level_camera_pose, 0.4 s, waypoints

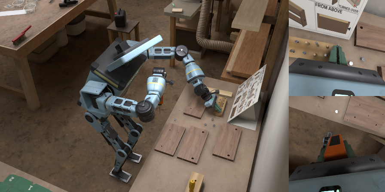R 35 1308 1401, 1 100 0, 9 0 -100, 42. L 462 1481 1424, 65 69 -31, -42 0 -91, 5. Base. Camera 2312, -3 68 73, 100 5 0
R509827600501600500509500400042 L616870606565569469458500409005 B500500500

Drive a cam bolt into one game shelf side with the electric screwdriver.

R509827600500600500509500400032 L617871607564570470458500409000
